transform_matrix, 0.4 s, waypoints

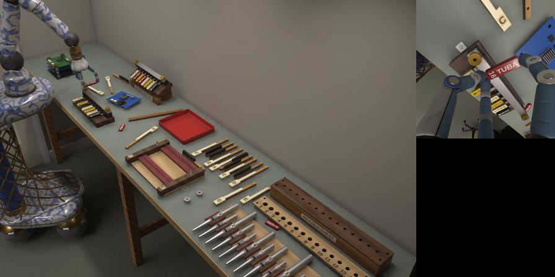R 361 -151 118, 8 -6 -99, 44 -89 9, 39, tips 0 -8 146, 57 33 148, -7 4 147. Base. Camera -274 -2200 1153, 47 67 -57, 81 -58 -2
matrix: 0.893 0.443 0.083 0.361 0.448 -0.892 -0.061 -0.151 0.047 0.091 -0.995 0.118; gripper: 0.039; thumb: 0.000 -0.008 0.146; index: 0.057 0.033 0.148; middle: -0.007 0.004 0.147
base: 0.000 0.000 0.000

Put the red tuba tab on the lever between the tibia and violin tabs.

matrix: 0.850 0.519 0.088 0.297 0.525 -0.848 -0.075 -0.190 0.036 0.110 -0.993 0.101; gripper: 0.024; thumb: 0.000 -0.006 0.145; index: 0.047 0.027 0.149; middle: -0.003 0.005 0.146
